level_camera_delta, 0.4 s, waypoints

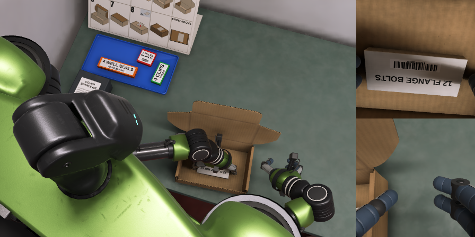R 318 1216 310, 11 79 61, 98 1 -19, 40, tips 0 -29 145, 12 28 147, -12 28 147. L 124 1344 326, 0 100 0, 98 0 -20, 122, tips 0 70 146, 12 -69 147, -12 -69 147. Base. Camera 2218, 0 94 35, 100 0 0

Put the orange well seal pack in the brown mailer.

R500500500500500500499t500500500i500500500m500500500 L497400500500500500502t500500500i500499500m500499500 B500500500
